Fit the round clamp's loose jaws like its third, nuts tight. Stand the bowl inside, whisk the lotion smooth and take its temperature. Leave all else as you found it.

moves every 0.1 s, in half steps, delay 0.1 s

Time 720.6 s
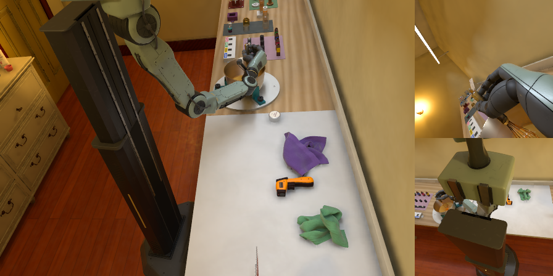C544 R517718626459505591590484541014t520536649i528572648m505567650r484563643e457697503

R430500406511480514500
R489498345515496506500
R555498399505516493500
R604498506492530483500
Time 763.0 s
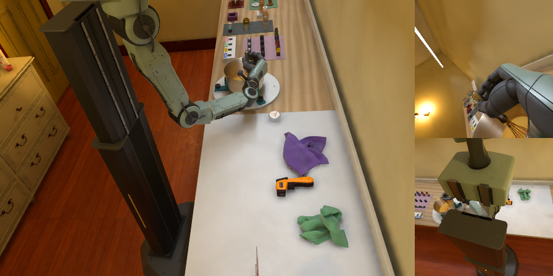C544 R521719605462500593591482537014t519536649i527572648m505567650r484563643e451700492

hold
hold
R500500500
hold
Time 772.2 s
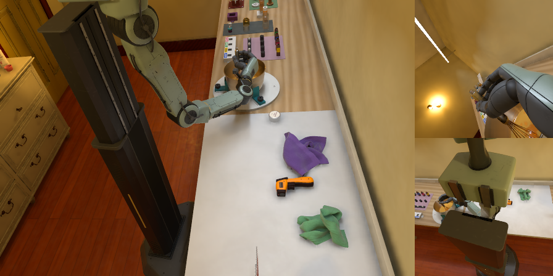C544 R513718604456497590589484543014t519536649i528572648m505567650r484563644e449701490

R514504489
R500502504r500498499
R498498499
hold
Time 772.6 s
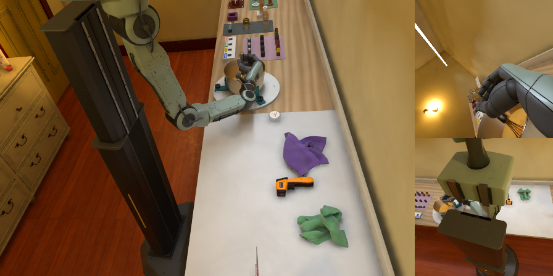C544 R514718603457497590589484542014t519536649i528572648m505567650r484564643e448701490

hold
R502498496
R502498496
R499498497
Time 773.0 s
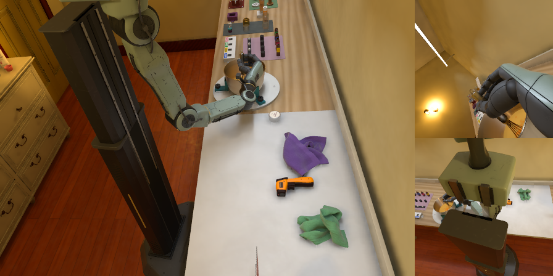C544 R515718602457497590589484542014t519536649i528572648m505567650r484564644e448701489

hold
hold
hold
hold
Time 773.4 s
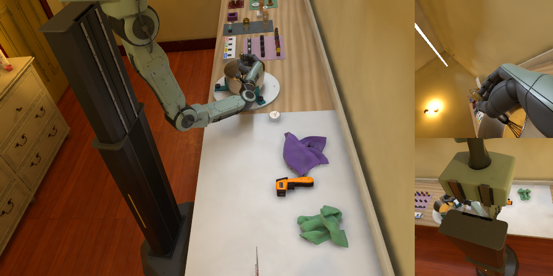C544 R514718601457496590589484542014t519536649i528572648m505567650r484564644e448701489

hold
R545498557491514492500
R576498612484524487500
R513498635487504494500
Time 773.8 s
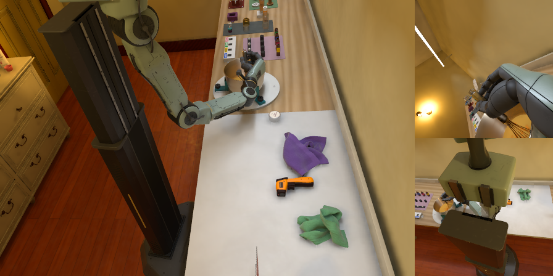C544 R523717613465503594592481535014t519536649i528572648m505567650r484563643e455699497

R433504613494480508500
R411502509504476515500
R425500397513478515500
R478500360513494506500
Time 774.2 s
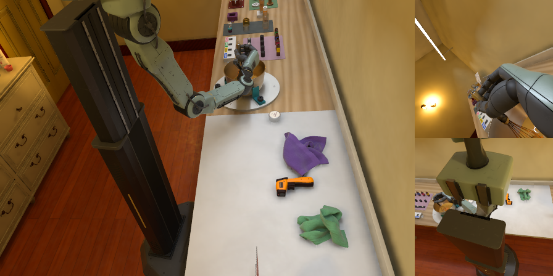C544 R508718617451498587587488548014t519536649i528572648m505567650r484563643e452699496

R560496387506518492500
R594500474496526485500
R570504585488520488500
R528502645485510494500
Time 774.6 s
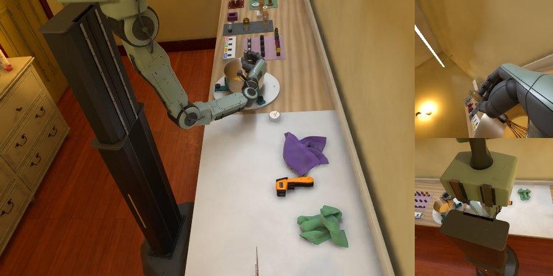C544 R523718612464503593591481536014t519536649i528572648m505567650r484563643e454699496

R452500606493488506500
R393498530504470517500
R418500427511478516500
R473500351514492508500
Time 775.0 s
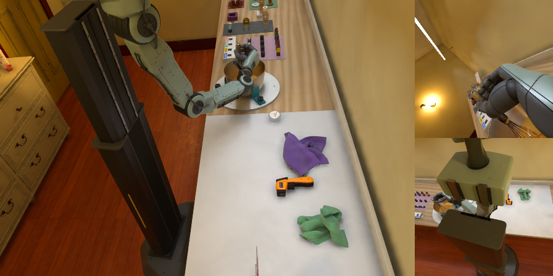C544 R509718620452499588587487547014t519536649i528572648m505567650r484563644e453699498

R536502378508510497500
R596500470496528485500
R585498570487524484500
R523502643485506494500
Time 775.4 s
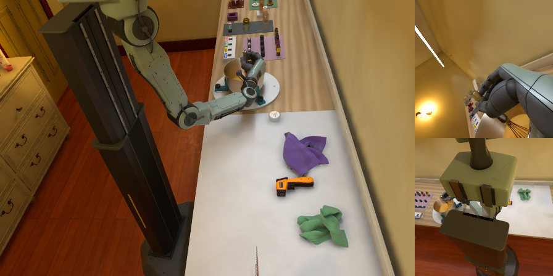C544 R523718611464503593591481536014t519536649i528572648m505567650r484563643e454699495

R455502624491488505500
R401500516506472516500
R412500411514476517500
R485498354513496506500
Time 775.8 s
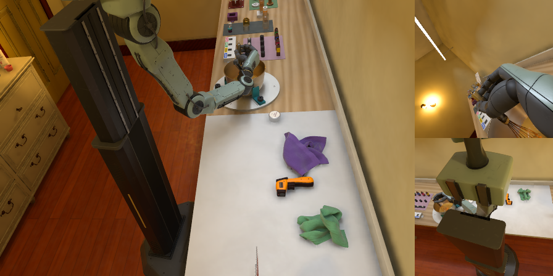C544 R508718618452498587587487548014t519536649i528572648m505567650r484563643e452699497

R552498376507514494500
R588502493495526487500
R582502601485524485500
R506500642486500496500
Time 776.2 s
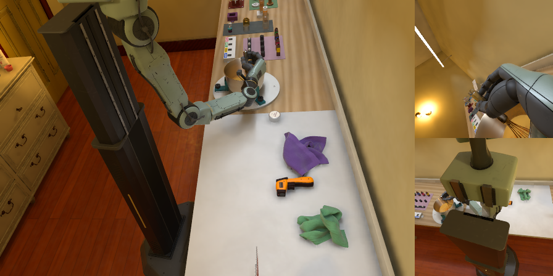C544 R523718613465504593592481535014t519536649i528572648m505567650r484563643e455699497

R430502611493480510500
R409500498504476515500
R423498390515480515500
R484500362513496506500
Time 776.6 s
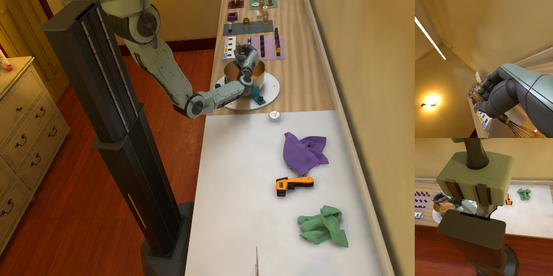C544 R508718617451498587587488548014t519536649i528572648m505567650r484563643e452699496

R567498392506520492500
R593500482496526485500
R567504591488518488500
R525500642485508494500
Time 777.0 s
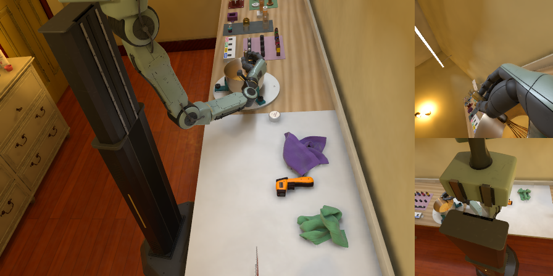C544 R523718612464503593591481536014t519536649i528572648m505567650r484563643e455699496

R447500601493486506500
R395500526504470517500
R421500422511478514500
R472500348516492507500
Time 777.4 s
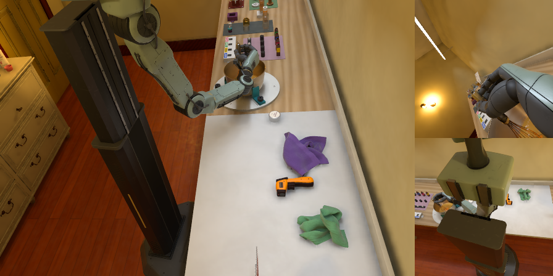C544 R509718619452499588587487548014t519536649i528572648m505567650r484563643e453699497

R540502384508512497500
R601500474496530485500
R584498574487524485500
R519502648485504495500
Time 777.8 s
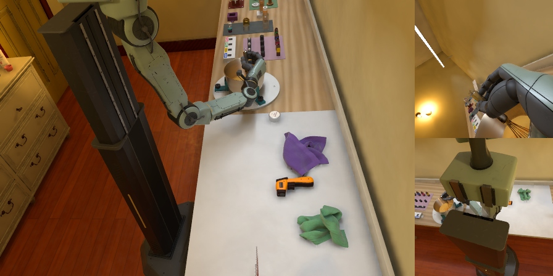C544 R523718611464503593592481536014t519536649i528572648m505567650r484563643e454699495

R451500618493486506500
R398500510506472516500
R414502406513478516500
R491498350513498506500
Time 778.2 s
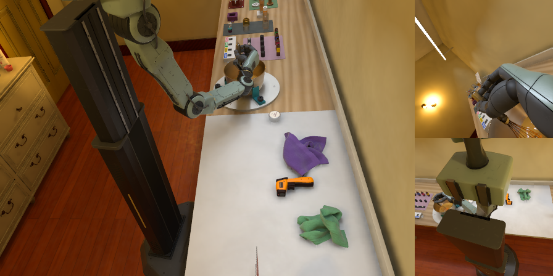C544 R508718618452499588587487548014t519536649i528572648m505567650r484563643e452699496

R556498382507516494500
R593502506493526486500
R576502612484522487500
R493500647487498499500
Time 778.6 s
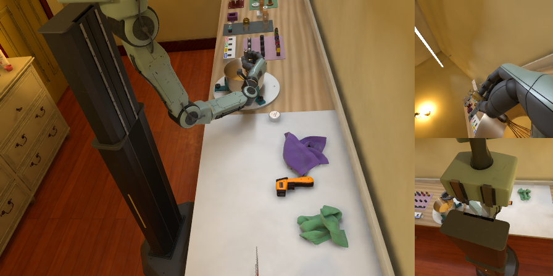C544 R524718615465504594592481535014t519536649i528572648m505567650r484563643e455698497

R424502595496478509500
R409498473507474514500
R429498377516480513500
R505500365512502503500
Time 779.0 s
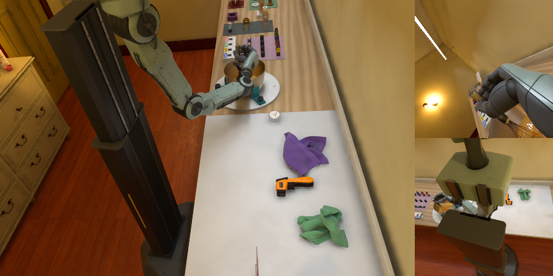C544 R507718615451497587586487549014t519536649i528572648m505567650r484563643e451700495

R579500404502524490500
R590502509493526486500
R562504614485518489500
R505498638486502496500
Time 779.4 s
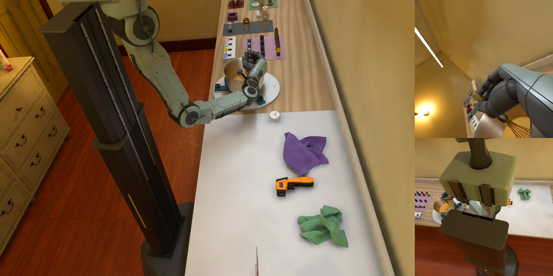C544 R523718615465504594592482535014t519536649i528572648m505567650r484563643e455698497

R426498585496480509500
R398500499506472516500
R436500398514482513500
R488500348515496506500
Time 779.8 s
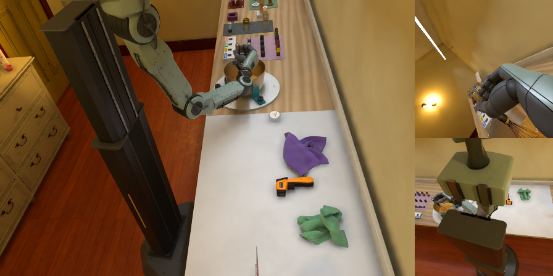C544 R509718617452499588587487547014t519536649i528572648m505567650r484563643e452699496

R557502405505516493500
R603500499492530483500
R569500598486518487500
R503502654486500498500
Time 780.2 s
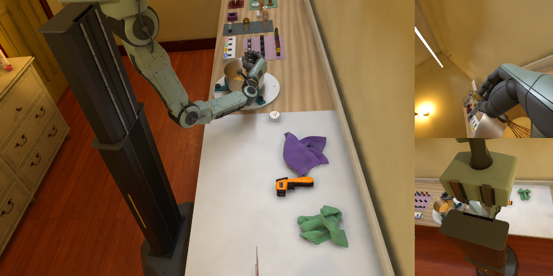C544 R523718613464504593591481536014t519536649i528572648m505567650r484563643e455699496

R436500592496482509500
R391500479510470517500
R431502387514482513500t499527490i499492497r501497499
R511496344513504501500
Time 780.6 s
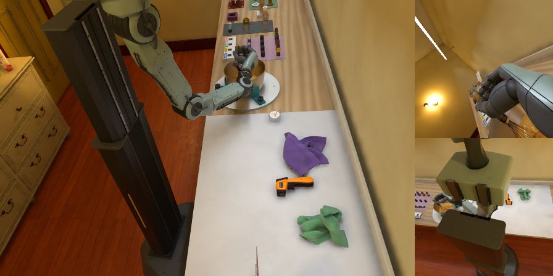C544 R509718611452497588587487547014t519536649i527572648m505567650r484563643e451700495

R569498412502520490500
R600502541489528484500
R558500628485516489500
R470502648488492502500
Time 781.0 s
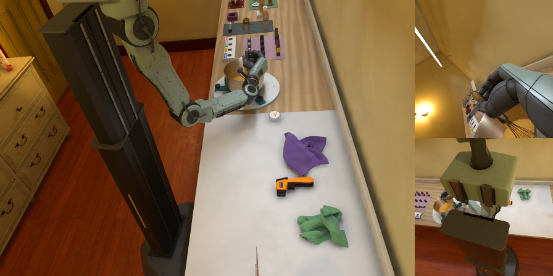C544 R523718617464505593591481536014t519536649i527572648m505567650r484563643e456698498

R417502566499478513500
R412498442511476516500
R445500367515484511500
R528496370510508498500
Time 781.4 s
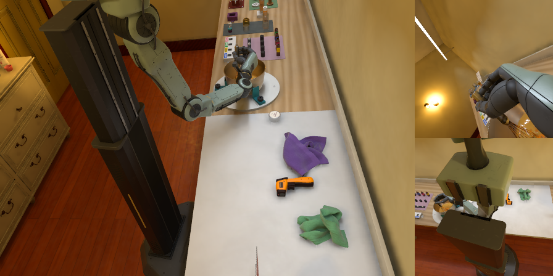C544 R507718613451497587587487548014t519536649i527572648m505567650r484563643e450700494

R588498427501524487500
R584502539490524487500
R554502631484516491500
R485498629489496500500
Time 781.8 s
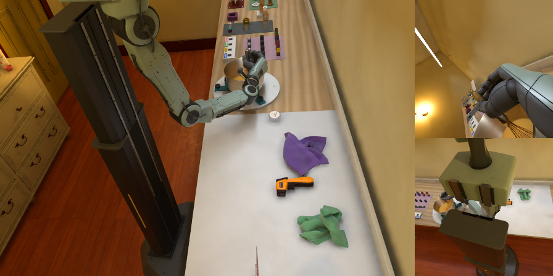C544 R524718617465505594592482535014t519536649i527572648m505567650r484563643e456698498

R410498572499474513500
R407502473509474515500
R456500376515488511500
R489500364513496506500
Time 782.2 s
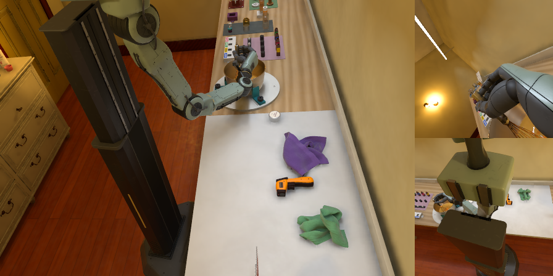C544 R509718610452497588587487547014t519536649i527572648m505567650r484563643e451700494

R498500429
hold
R500502504
hold
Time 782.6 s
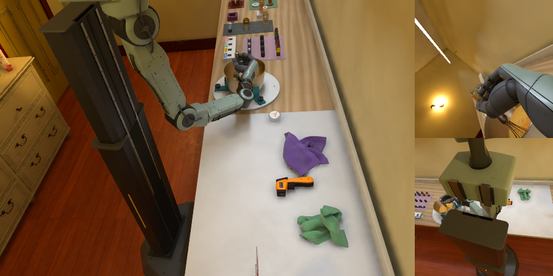C544 R509718605451495587587486548014t519536649i527572648m505567650r484563644e448701490

hold
hold
hold
hold
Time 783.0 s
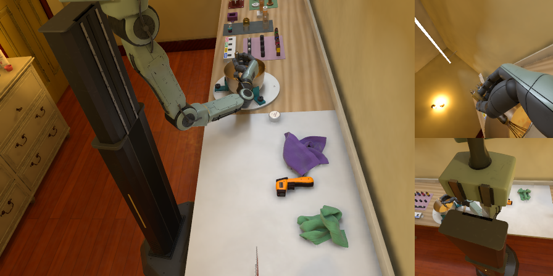C544 R509718605451495587587486548014t519536649i527572648m505567650r484563644e448701490

hold
hold
hold
R556498501495518491500
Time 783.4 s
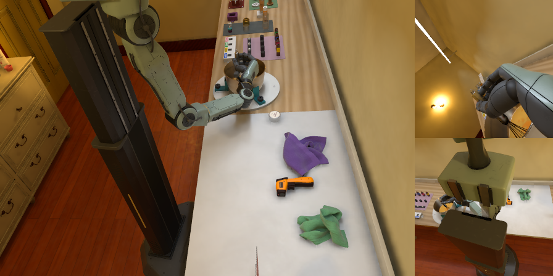C544 R509718605451495587587486548014t519536649i527572648m505567650r484563644e448701490

R604498517490534483500
R570498581488522488500
R509500646486502496500
R444500604495484507500
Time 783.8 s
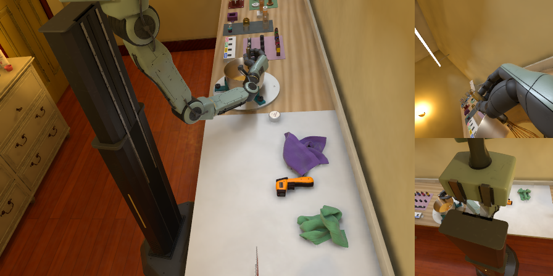C544 R522718622463505593591482537014t519536649i527572648m505567650r484563643e458697501

R392502499505470518500
R420504404511480514500
R498496351514500504500
R559496390507516494500
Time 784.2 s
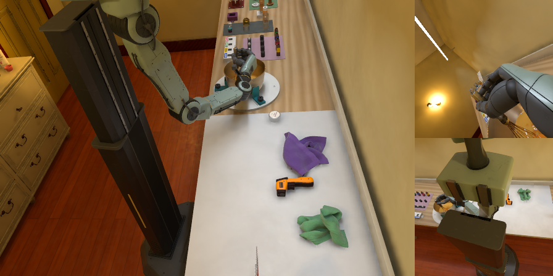C544 R509718608453497588588486546014t519536649i527572648m505567650r484563643e449701491

R597500514494528484500
R575500613484520487500
R491502651487496501500
R424500595496480509500
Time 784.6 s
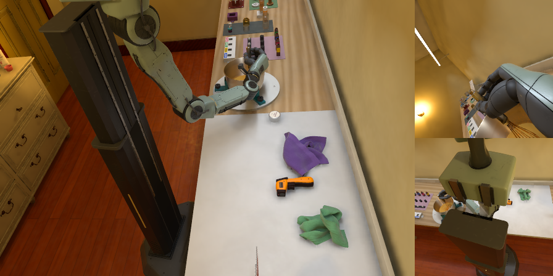C544 R518719626459505591590484541014t519536649i527572648m505567650r484563643e458697501

R407498473509476515500
R430498380516480513500
R509498364511502500500
R581498404502522490500
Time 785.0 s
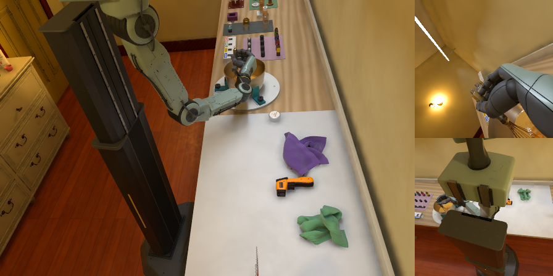C544 R510718607453497588588486546014t519536649i527572648m505567650r484563643e449701491

R588500514493524486500
R563502617486518487500
R504500635488502497500
R423500591497480512500
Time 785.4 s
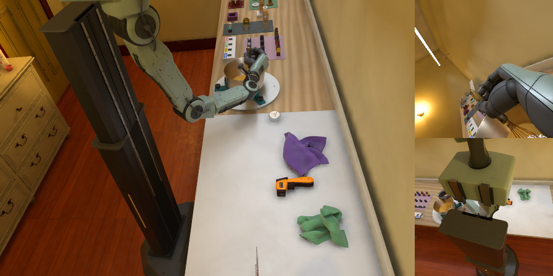C544 R520718625461505592590483539014t519536649i527572648m505567650r484563643e458697501

R399498502506472516500
R436496402512482512500
R485500354513494506500
R553500403505514493500
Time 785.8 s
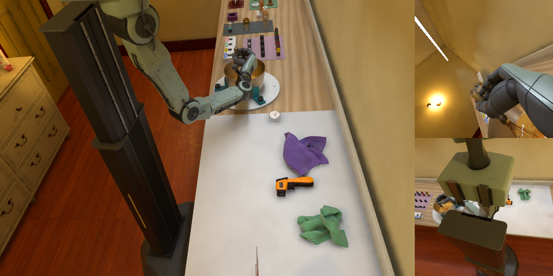C544 R510718605453497588588486546014t519536649i527572648m505567650r484563643e449701491

R602500490494530484500
R573500588488522488500
R513502654486504496500
R445498607495486507500
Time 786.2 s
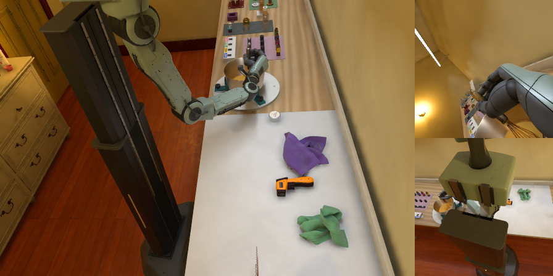C544 R522718622464506593591482537014t519536649i527572648m505567650r484563643e458697501

R393498501506470516500
R422502405511478514500
R495496352514498504500
R555498389507514494500
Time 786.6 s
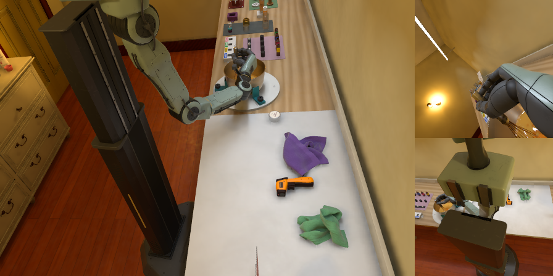C544 R509718608453497588588486546014t519536649i527572648m505567650r484563643e449700491

R596500509494528484500
R577500610486522487500
R493500652487498499500
R428500600496480509500
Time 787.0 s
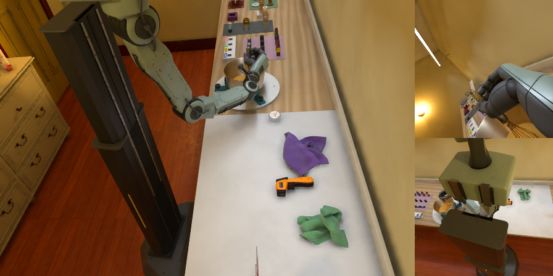C544 R521718623462505592591483538014t519536649i527572648m505567650r484563643e457697501

R410498476507476514500
R429500384513480515500
R505498365512500503500
R576498400505522489500
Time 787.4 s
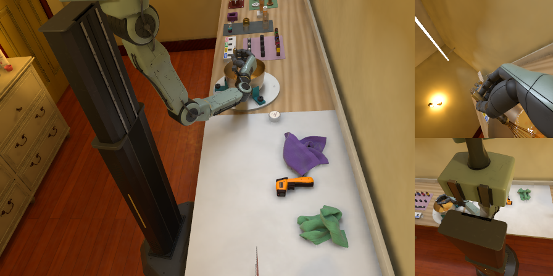C544 R510718607453497588588486546014t519536649i527572648m505567650r484562643e449700491

R587500510493524486500
R568502615486520487500
R508498637488504497500
R425500596495480511500
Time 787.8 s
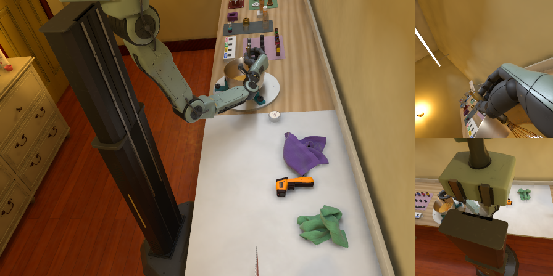C544 R523718622464505593591482537014t519536649i527572648m505567650r484563643e457697501

R399500506504472515500
R435498404512480512500
R481500354515494506500
R551498402507514494500
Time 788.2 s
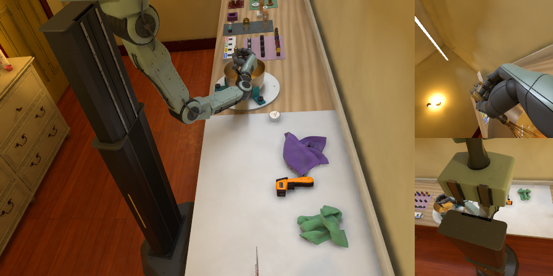C544 R508718608452496588587487547014t519536649i527572648m505567650r484563643e449701491

R602498486494530484500
R577500584489522486500
R516502653485504495500
R448498610493486506500
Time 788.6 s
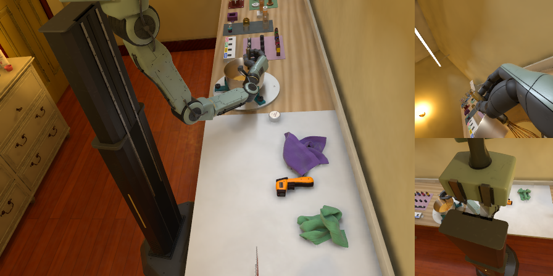C544 R522718621464506593591482537014t519536649i527572648m505567650r484563643e457697501

R394498508506470516500
R419502410513478515500
R493496351514498504500
R554498386507514494500
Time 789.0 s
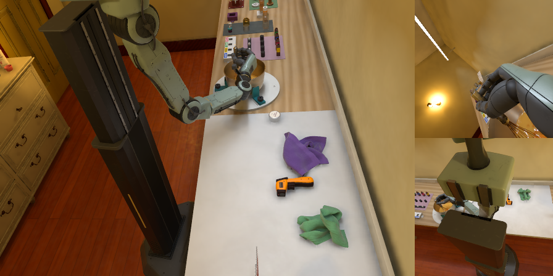C544 R509718608453497588587486546014t519536649i527572648m505567650r484563643e449700491

R596500505493528486500
R578500606486522487500
R497500652487498499500
R431500603496482509500
